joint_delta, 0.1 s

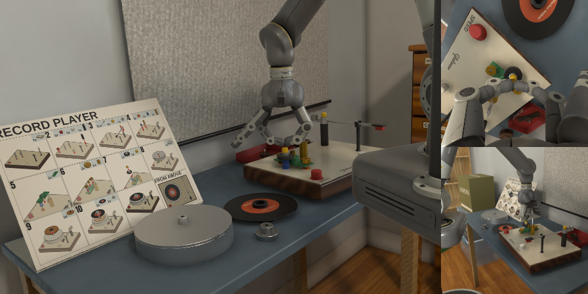R joints 6 17 26 118 -24 53 -49, 497 134 115, 1 1 -100, 50 87 2, 0, tips 0 -14 158, 30 124 157, 0 8 160, -30 124 157. Torso joints 630. Base. Camera -485 604 390, 93 -28 -24, -31 -95 -9

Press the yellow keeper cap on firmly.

R497509497503498487509500t500504500i500500500m500498500r500501500 B500500500
